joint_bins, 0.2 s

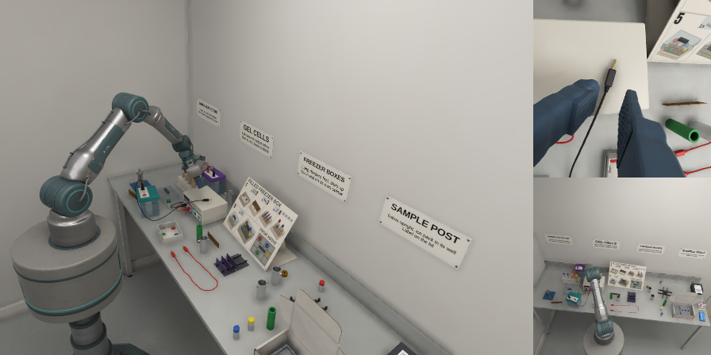R joints -27 45 90 -33 39 -113, 650 217 1059, 30 -23 -93, -29 -95 14, 25. Torso joints 348. Base. Camera -20 -1203 1920, 55 70 -45, 81 -58 8

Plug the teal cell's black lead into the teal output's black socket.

127 140 119 109 128 147 71 128 128 128 128
